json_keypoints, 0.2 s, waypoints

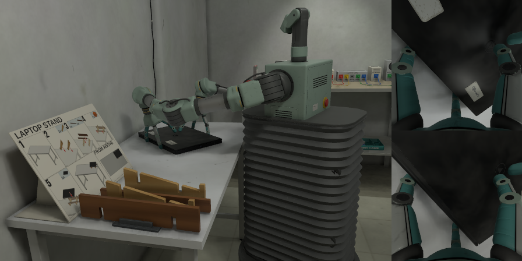R 558 59 777, 9 31 -95, 96 23 17, 142, tips 0 -85 145, 71 41 147, -75 39 145. L 608 243 777, -9 -32 -94, -25 -91 33, 142, tips 0 82 147, 72 -43 145, -71 -45 146. Base. Camera -551 1322 1245, 63 -73 -27, -76 -64 -5
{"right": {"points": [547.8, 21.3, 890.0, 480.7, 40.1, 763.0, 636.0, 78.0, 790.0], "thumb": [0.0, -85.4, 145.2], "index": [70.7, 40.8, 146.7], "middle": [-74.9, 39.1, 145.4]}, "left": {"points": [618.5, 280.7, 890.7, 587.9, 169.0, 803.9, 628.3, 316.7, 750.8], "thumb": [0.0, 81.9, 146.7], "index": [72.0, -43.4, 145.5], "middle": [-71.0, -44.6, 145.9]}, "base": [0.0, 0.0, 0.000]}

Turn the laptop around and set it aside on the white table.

{"right": {"points": [548.6, 25.2, 901.9, 485.6, 49.9, 775.9, 634.5, 84.0, 804.0], "thumb": [0.0, -60.4, 152.2], "middle": [-57.4, 51.1, 148.4]}, "left": {"points": [616.2, 270.5, 901.8, 585.7, 159.5, 817.3, 623.7, 299.2, 762.0], "thumb": [0.0, 82.0, 146.6], "index": [66.9, -22.3, 149.5], "middle": [-66.2, -21.4, 149.7]}, "base": [0.0, -0.1, 0.000]}
